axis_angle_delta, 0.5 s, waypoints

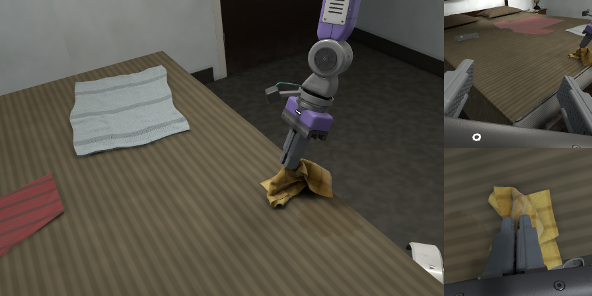R 124 -561 78, 26 -30 -92, -75 -66 1, 7. L 417 68 289, 7 -99 -7, -97 -5 -25, 94. Camera 870 -423 637, -77 -29 -56, -29 95 -9

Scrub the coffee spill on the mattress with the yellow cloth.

right position: -0.6 -11.7 3.0; rotation: -0.25 -0.14 -0.96 8.5; gripper: 0.7
left position: 0.0 0.0 0.0
